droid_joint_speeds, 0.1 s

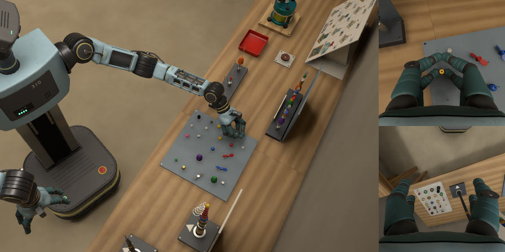R joints 129 33 -110 81 -59 98 134, 500 -172 1132, 0 0 -100, 0 100 0, 112, tips 19 -66 131, 19 66 131, -19 66 131, -19 -66 131. L joints 28 47 -2 57 57 -49 68, 614 586 825, 70 7 -71, 10 -99 0, 0, tips 19 6 130, 19 -6 130, -19 -12 131, -19 12 131. Torso joints 659. Base. Camera 966 -86 2239, -32 34 -88, 66 75 5

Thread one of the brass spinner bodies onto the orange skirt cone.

[0.00, 0.00, 0.00, 0.00, 0.00, 0.00, 0.00, 0.00, 0.000, 0.000, 0.000, 0.000, 0.000, 0.000, 0.000, 0.000, 0.000, 0.000, 0.000, 0.000, -0.07, 0.25, 0.12, 0.46, -0.08, -0.36, 0.41, 1.00, 0.000, 0.000, 0.000, 0.000, 0.000, 0.000, 0.000, 0.000, 0.000, 0.000, 0.000, 0.000, 0.000, 0.000, 0.000, 0.00]
